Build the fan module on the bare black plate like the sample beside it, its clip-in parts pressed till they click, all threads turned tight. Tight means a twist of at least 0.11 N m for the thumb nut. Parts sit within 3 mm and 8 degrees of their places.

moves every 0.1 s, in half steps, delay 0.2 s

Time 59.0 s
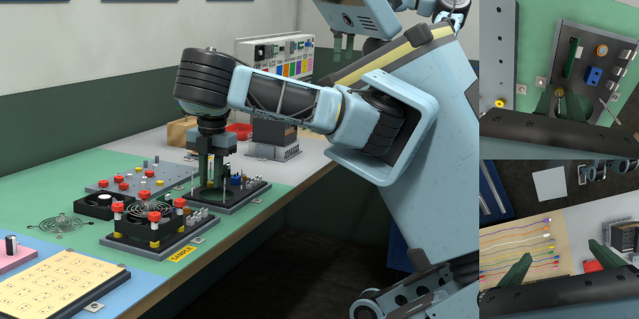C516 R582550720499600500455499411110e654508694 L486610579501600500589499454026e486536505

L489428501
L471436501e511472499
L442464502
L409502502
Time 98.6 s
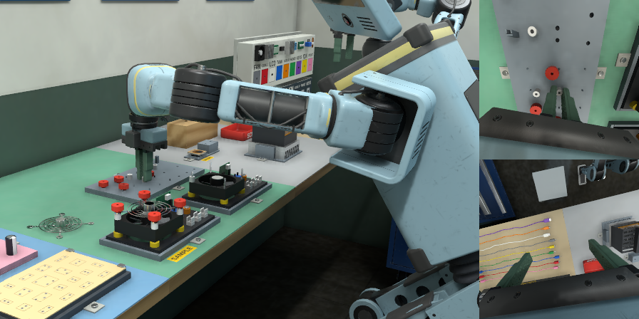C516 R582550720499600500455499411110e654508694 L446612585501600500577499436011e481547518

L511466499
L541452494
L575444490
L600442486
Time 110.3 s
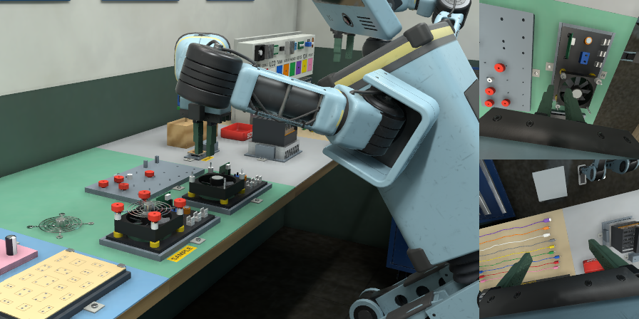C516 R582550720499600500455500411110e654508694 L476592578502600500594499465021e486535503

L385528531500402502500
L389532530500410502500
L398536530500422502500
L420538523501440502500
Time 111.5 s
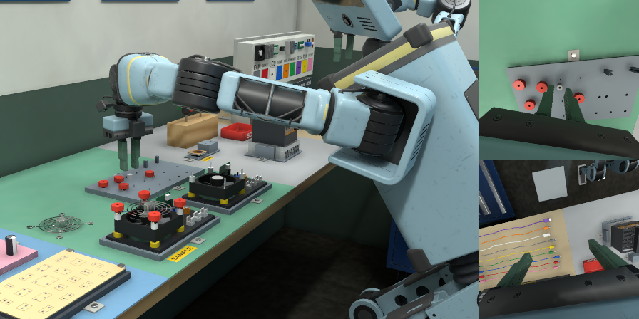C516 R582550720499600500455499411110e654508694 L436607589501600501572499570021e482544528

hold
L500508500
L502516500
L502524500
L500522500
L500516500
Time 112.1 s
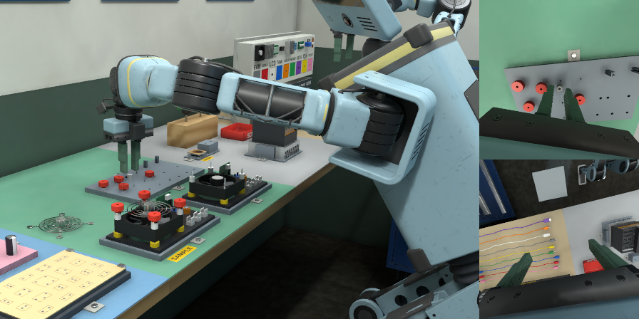C516 R582550720499600500455499411110e654508694 L436609589501600501572499570021e482545528

L500506500500500500479
hold
hold
hold
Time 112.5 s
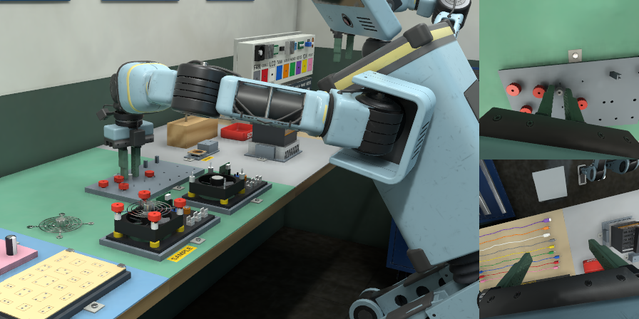C516 R582550720499600500455499411110e654508694 L436612589501600501571499570011e481546528

L500498500
Re502500500 L503484497e503484497
L512470493
L539458475
L569454456
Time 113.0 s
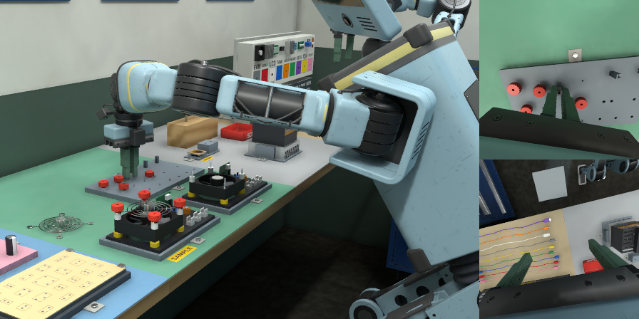C516 R582550720499600500455499411110e654508694 L437609588501600501572499570010e482543527

L590452440
L601458435
L608462433e530474400
L610466431e534478406
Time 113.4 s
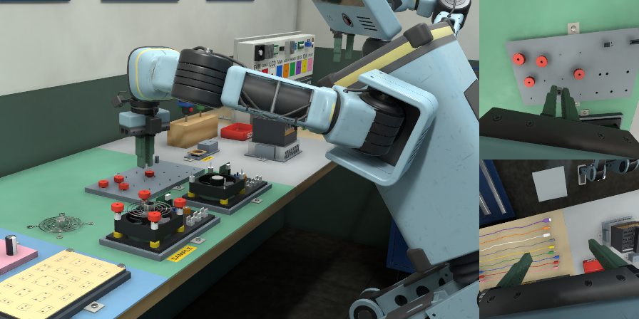C516 R582550720499600500455499411110e654508694 L452600579500600501572499570010e485536507

L613470430e534502408
L611476429e533522411
L607484430e533532420
L599490436e531532434
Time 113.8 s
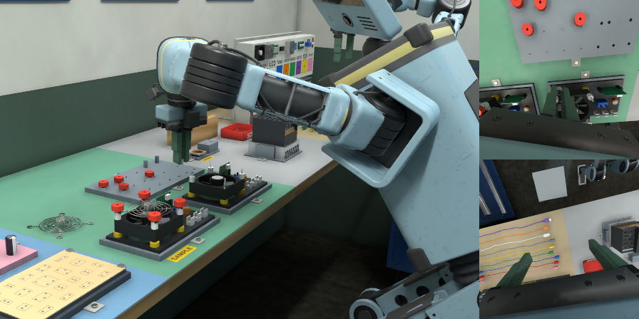C516 R582550720499600500455499411110e654509694 L476593564500600501572499570010e492536487

L572502454e524522453
L542514474e515512473
L520518487
L510516494
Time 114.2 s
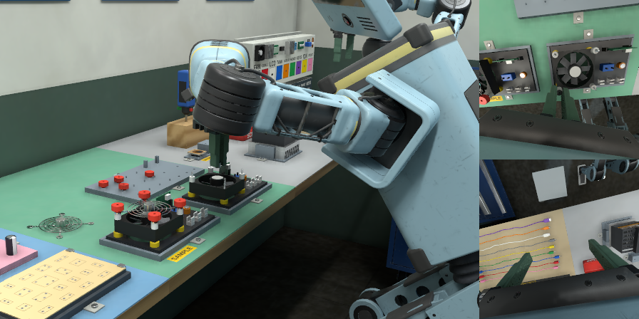C516 R583550719499600500455499411110e654508694 L493592553500600501572499570010e498541476

hold
L500504500
hold
hold
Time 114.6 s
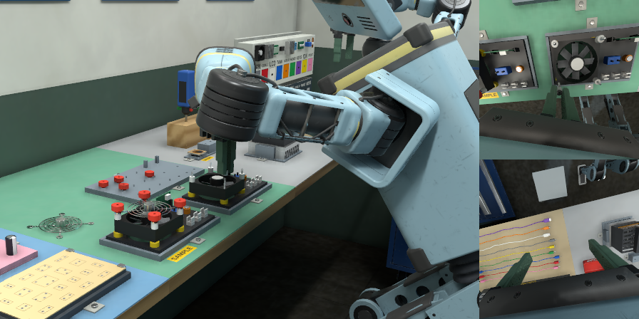C516 R582550720499600500455499411110e654508694 L495594551501600500572499570010e498542475

hold
L500504500
L500508500500498500500
L500514498
L500518498
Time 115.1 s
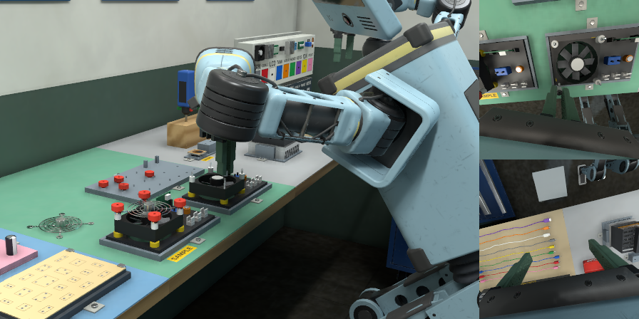C516 R582550720499600500455499411110e654508694 L495595551501600500572499570010e498542475

L500514500
hold
hold
hold
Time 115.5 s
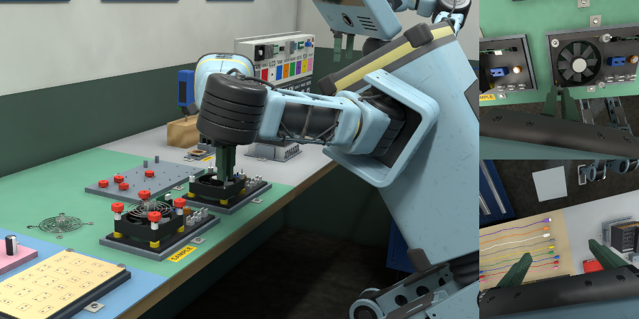C516 R582550720499600500455499411110e654508694 L495598551501600500571499570010e498543475

L500514500
L500528500
L500524500
hold
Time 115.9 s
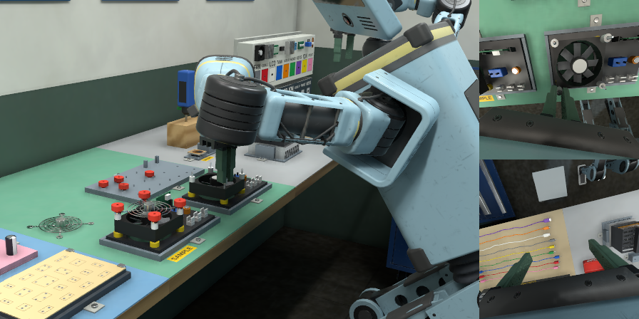C516 R582550720499600500455499411110e654508694 L495601551501600500571499570010e497545475

L500502500
hold
hold
L500500500500500500511
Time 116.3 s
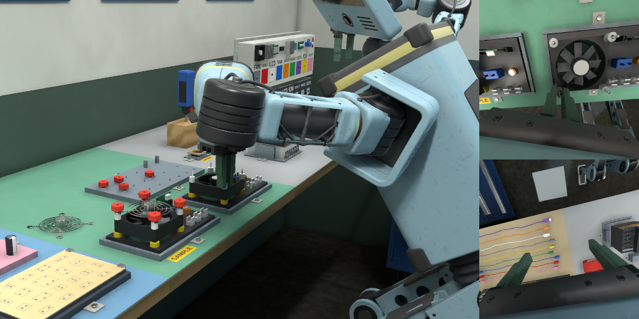C516 R582550720499600500455499411110e654508694 L495602551501600500571499570010e497545475

hold
hold
hold
L500498500
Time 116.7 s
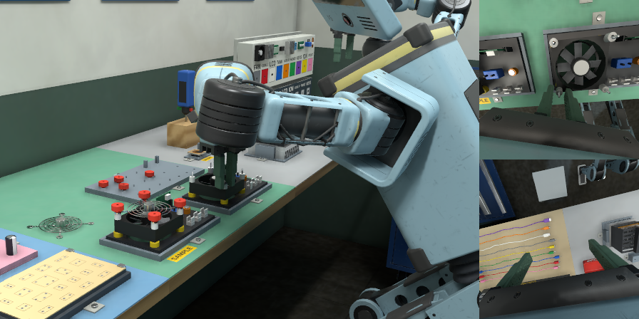C516 R582550720499600500455499411110e654508694 L495602551501600500571499570021e497545475

L500482500
L496466499
L475456492
L451456481500500500508
L419470469e512498485
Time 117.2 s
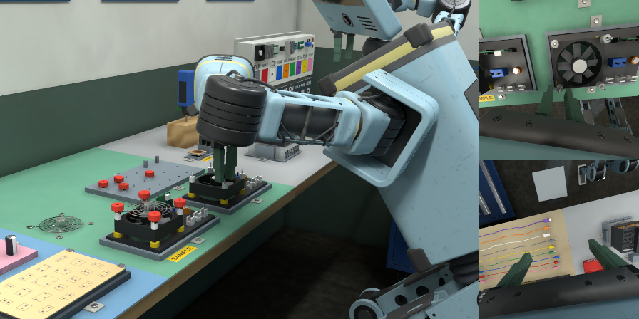C516 R582550720499600500455499411110e654508694 L493596551500600500571499570021e498544474

L397486459e509504488
L385500456e503506495
L383508456
L383514456
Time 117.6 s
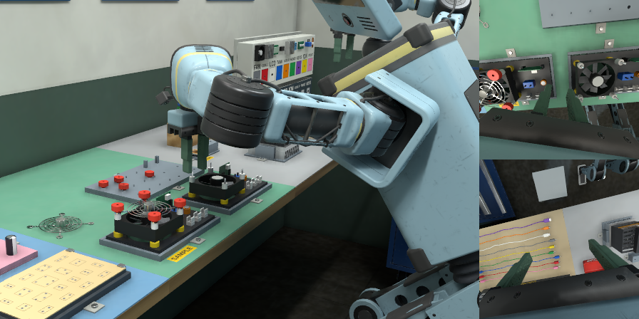C516 R582550720499600500455499411110e654509694 L473592543501600501571499570029e500544472

L383518456
L385520456
L385524456
L385528458e470500544
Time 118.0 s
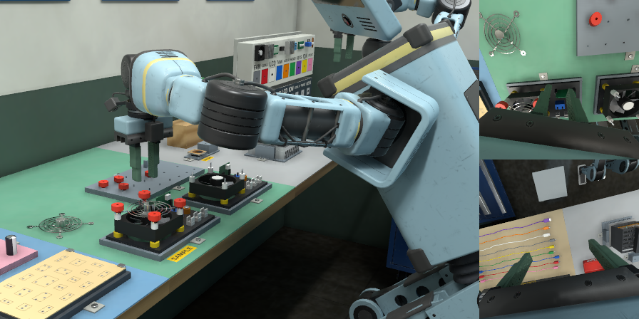C516 R582550720499600500455499411110e654509694 L448595534501600501571498570029e497546475

L387530459e468500552
L394534461
L408538466500502502500
L434536477
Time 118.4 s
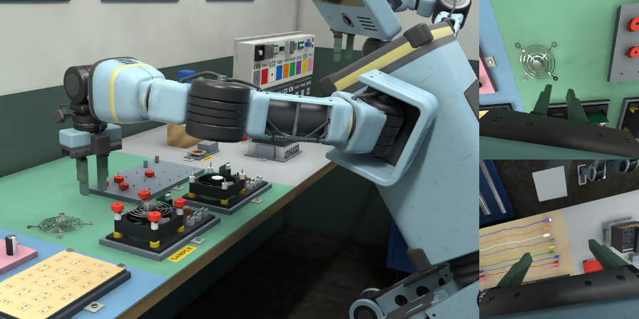C516 R582550720499600500455500411110e654508694 L425601525501600501571498571029e490547486

L462530488
L483524496
L492518498
L496510501
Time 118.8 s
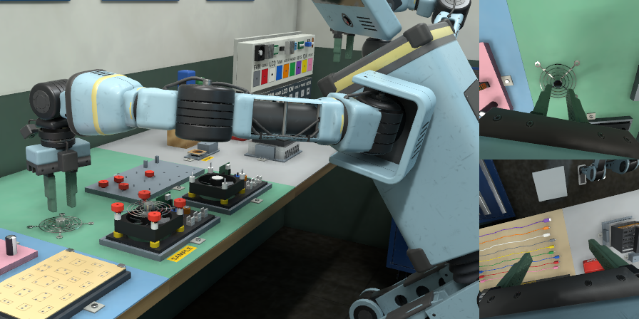C516 R582550720499600500455499411110e654508694 L415608521501600501571499570029e486550494

hold
L500502500
hold
hold
hold
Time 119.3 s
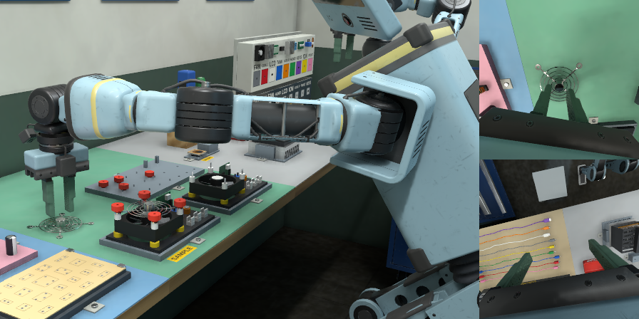C516 R582550720499600500455499411110e654508694 L414609521500600501571499570029e486551494

L500508500
L500516500
L500524500
L500524500
L500516502
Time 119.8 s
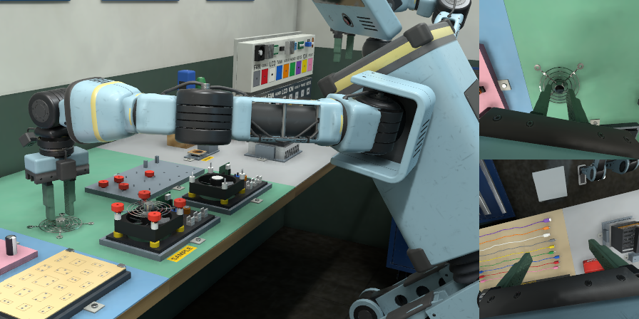C516 R582550720499600500455499411110e654508694 L414612521500600501571499570029e486552494

L500506500500500500471
hold
L500500500
hold
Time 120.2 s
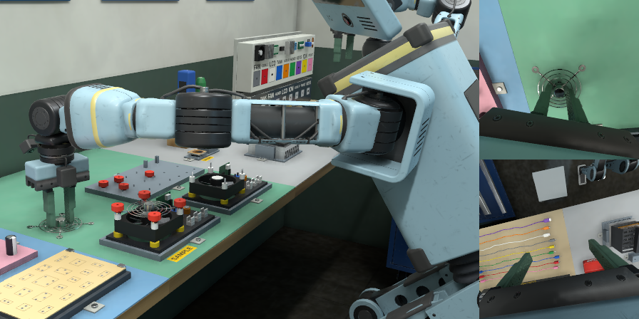C516 R582550720499600500455499411110e654508694 L414614521500600501571499570019e486553494

L502498500
L504482501
L507464504
L527442517500498500500
L552430530
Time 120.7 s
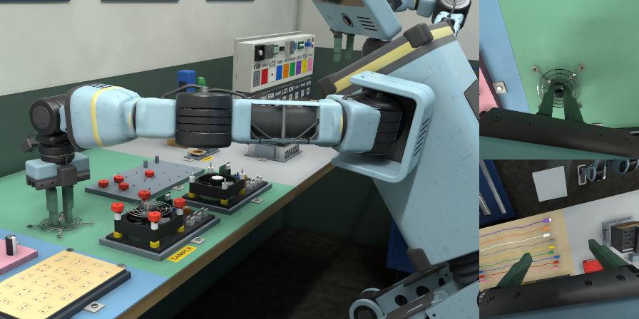C516 R582550720499600500455499411110e654508694 L415612521500600501572499570018e486551493

L576432542498498500500
L590444552499498498500e524472461
L599456558500498498500e523476465
L603466559500496498500e520482472
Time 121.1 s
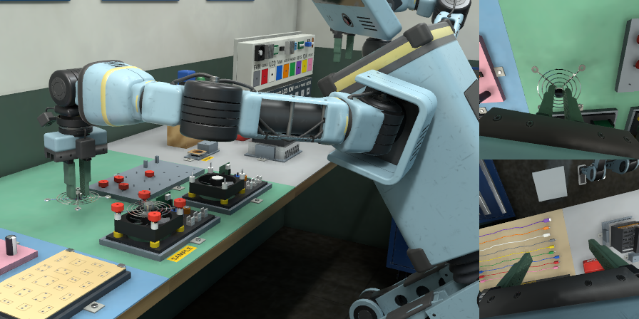C516 R582550720499600500455499411110e654508694 L427598528500600500571500571018e491545484

L606474560
L608478563500498498500
L608484563500498498500
L607488565500496498500
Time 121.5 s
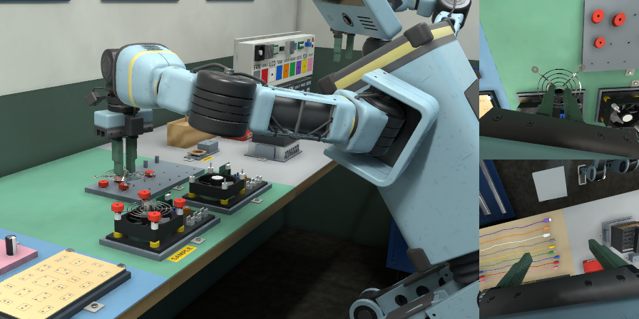C516 R582550720499600500455499411110e654508694 L449591541500600500569500572018e495542480

L607492565e497480514
L607498565502498499500e492480525
L604506562e488482530
L593512555501498496500e484486537
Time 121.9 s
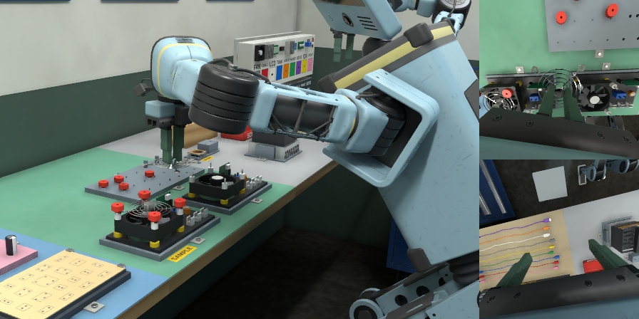C516 R582550720499600500455499411110e654509694 L472589554500600500568500573018e494539482

L564518539e487492528
L537520524
L518520511
L507516506
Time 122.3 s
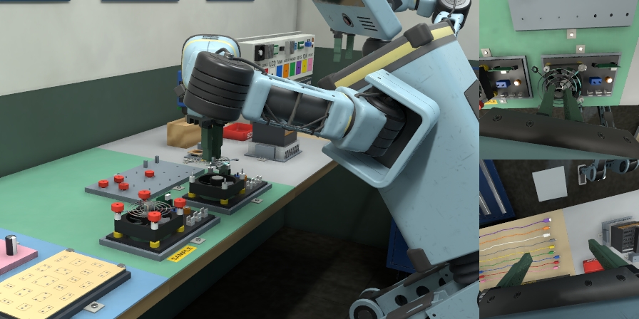C516 R582550720499600500455499411110e654508694 L489591564501600500567499574018e491537488

L501510502
hold
L500502500
hold
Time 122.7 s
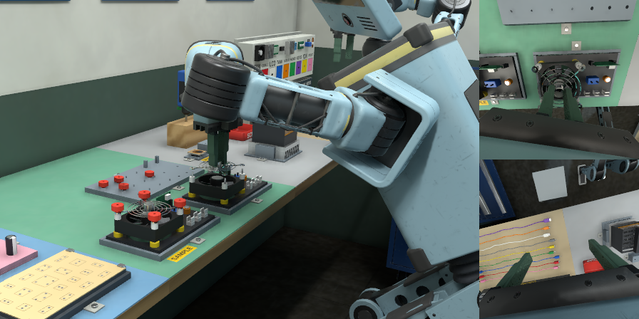C516 R582550720499600500455499411110e654508694 L491594565502600500567499574018e491538489

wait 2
L500502498
L502508499
L502520499
L500528500
L500520500
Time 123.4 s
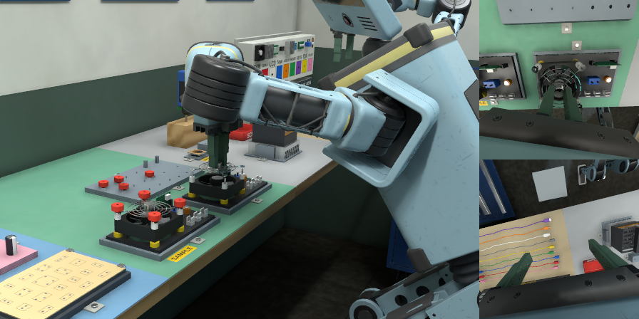C516 R582550720499600500455499411110e654508694 L491596565501600500567499574018e491539488

L500506500500498502500
hold
hold
L500502500500500500511
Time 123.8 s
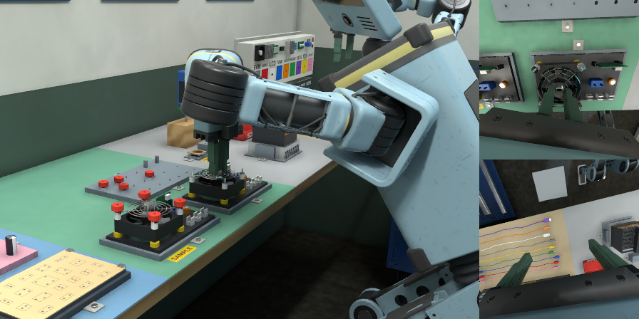C516 R582550720499600500455499411110e654508694 L491599565501600500567499575018e490540488

hold
hold
hold
L500496500
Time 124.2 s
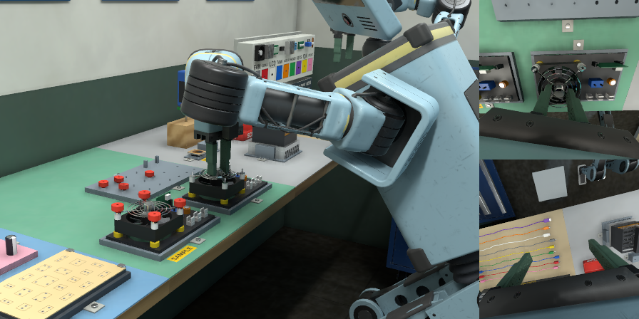C516 R582550720499600500455499411110e654508694 L491599565501600500567499575029e490540488

L498484501
L490470508500492500500
L463470524500462500500e496476524
L437480544500428500500
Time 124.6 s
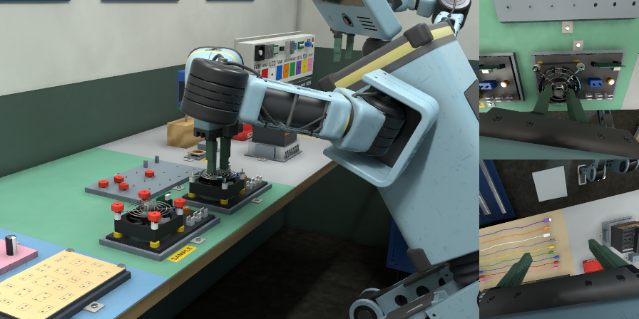C516 R582550720499600500455499411110e654508694 L490596565501600500565499576029e490539489

L425494553500406500500
L422502554500396500500
L423508551501392502500e485490560
L426514549500390502500e487492561
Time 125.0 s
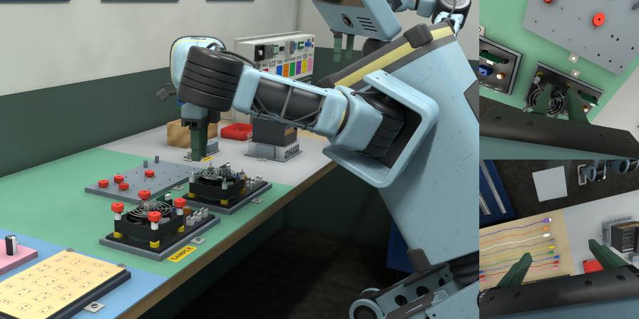C516 R582550720499600500455499411110e654509694 L475593576502600501507499600029e487535500

L427516550500390502500e488498565
L427522550500392500500e489502569
L425528551502396500500
L430532548500404502500
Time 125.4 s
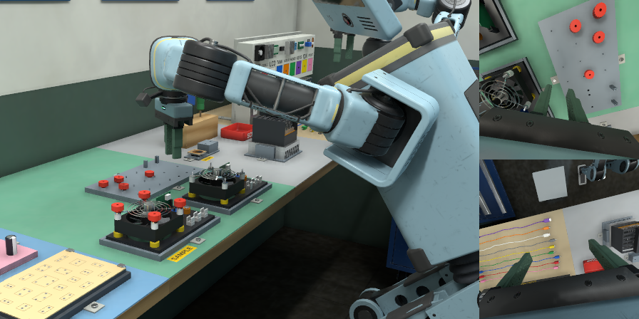C516 R582550720499600500455499411110e654508694 L459597586501600501432500574029e484534514

L450536535500430502500
L472530520500458502500
L486524507
L495518503502496500500
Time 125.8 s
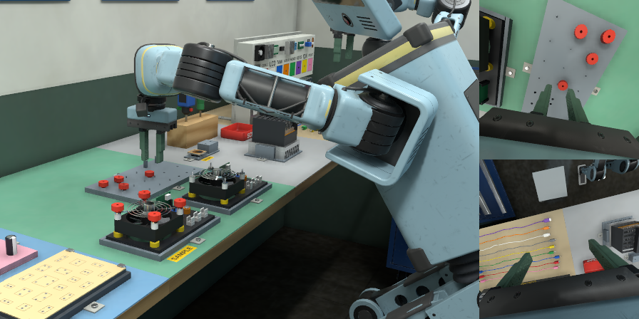C516 R582550720499600500455499411110e654508694 L448604594501600500404501529029e483538526

L498512501
hold
L500500500
hold
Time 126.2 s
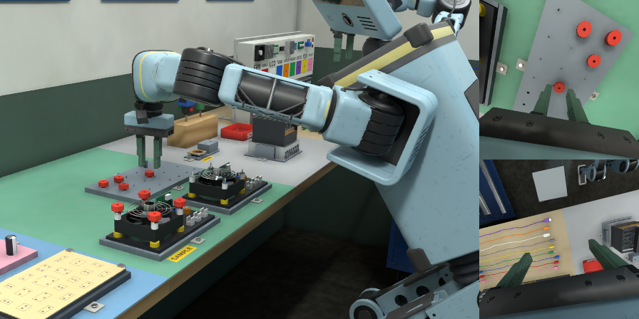C516 R582550720499600500455499411110e654508694 L447606595501600501404500527029e483540527

hold
L502508500
L502516500
L502522500
L500522500
L500516500
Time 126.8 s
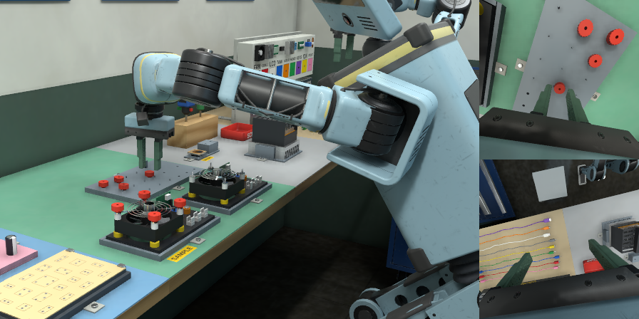C516 R582550720499600500455499411110e654508694 L448608595501600501404500527029e482541527

L500508500500500500471
hold
hold
hold
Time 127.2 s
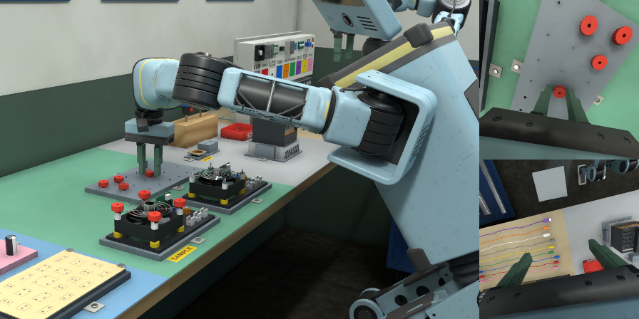C516 R582550720499600500455499411110e654508694 L448611595501600501404500527020e482542527

L500496500
L502482499
L512466495500502500500
L541448484500508500500
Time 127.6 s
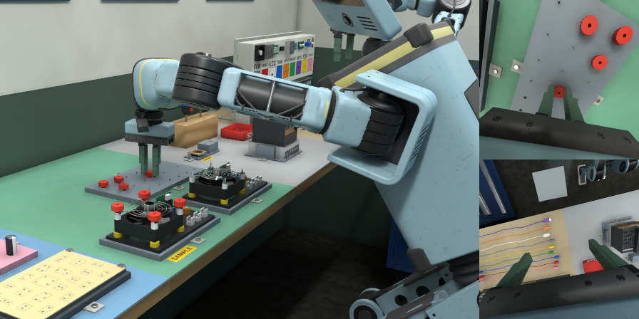C516 R582550720499600500455499411110e654508694 L448611595501600501404500527019e482541527

L571438471500514500500
L597436461500520500500e517452432
L610444456498524500500e522454431
L615456453499524498500e521468433
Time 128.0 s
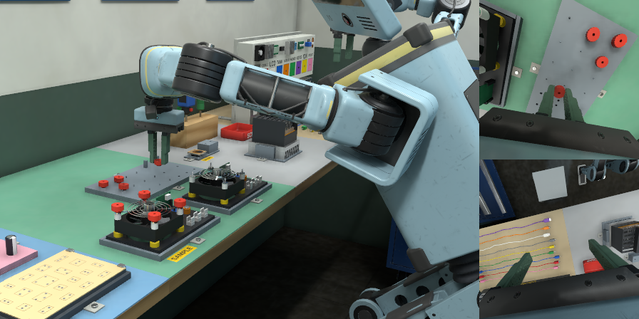C516 R582550720499600500455499411110e654508694 L459599590500600501406499534019e485533516

L610468456499520498500e519478441
L581490467499514498500e512490460
L548510481500508498500
L523518491500504498500
